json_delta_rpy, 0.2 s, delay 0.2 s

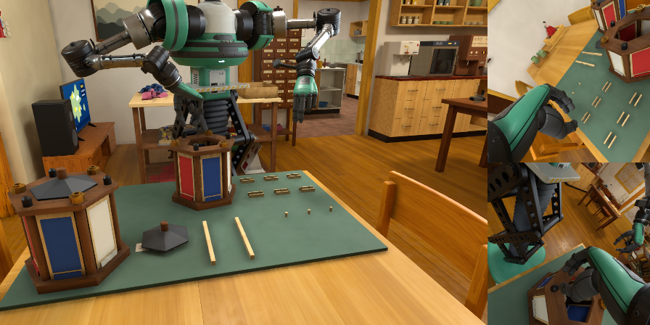R 242 -256 242, 1 -1 -100, -9 100 -1, 20, tips 15 29 124, 24 64 125, 6 64 125, -10 40 66, -21 39 59. L 433 55 248, 0 0 -100, -66 75 0, 20, tips 15 -29 125, 24 -64 126, 6 -64 125, -10 -40 66, -22 -39 60. Base. Camera 1155 -735 468, -74 57 -34, 61 79 0

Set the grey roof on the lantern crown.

{}
